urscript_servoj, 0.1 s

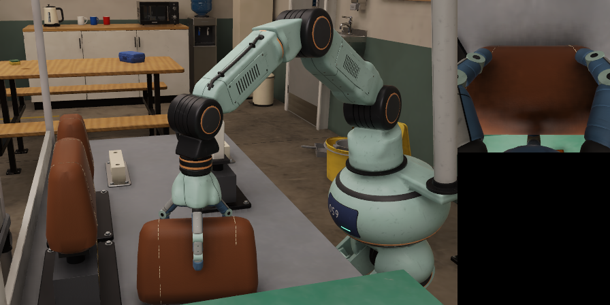R joints -26 41 67 -6 63 -106, 540 272 101, 0 0 -100, -71 71 -1, 121, tips 0 -69 147, 59 34 147, -59 34 146. Torso joints 181. Base. Camera 782 1084 566, -33 -89 -31, -94 35 1
servoj([-0.4590, 0.7116, 1.1614, -0.0980, 1.0979, -1.8570])
rq_move(37)
set_thumb([0.000, -0.069, 0.147])
set_index([0.059, 0.034, 0.147])
set_middle([-0.059, 0.034, 0.146])
set_torso([0.181])
set_base([0.000, 0.000, 0.0000])

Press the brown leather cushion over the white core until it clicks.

rq_move(82)
set_thumb([0.000, -0.055, 0.147])
set_index([0.049, 0.028, 0.147])
set_middle([-0.048, 0.028, 0.146])
